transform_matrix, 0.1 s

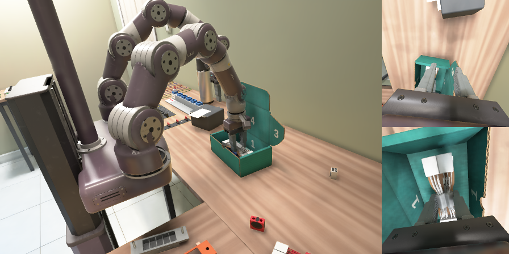R 455 -14 938, 0 0 -100, -100 1 0, 35. L 502 152 1089, 0 0 -100, 100 -1 0, 40. Base. Camera -13 -738 1461, 32 84 -44, 90 -41 -13
right matrix: -0.006 -1.000 0.000 0.455 -1.000 0.006 -0.001 -0.014 0.001 0.000 -1.000 0.938; gripper: 0.035
left matrix: 0.007 1.000 0.003 0.502 1.000 -0.007 -0.004 0.152 -0.004 0.003 -1.000 1.089; gripper: 0.040
base: 0.000 0.000 0.000

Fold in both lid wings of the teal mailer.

right matrix: -0.006 -1.000 0.007 0.456 -1.000 0.006 0.001 -0.014 -0.001 -0.007 -1.000 0.929; gripper: 0.058
left matrix: 0.008 0.999 0.033 0.532 1.000 -0.008 -0.005 0.157 -0.005 0.033 -0.999 1.094
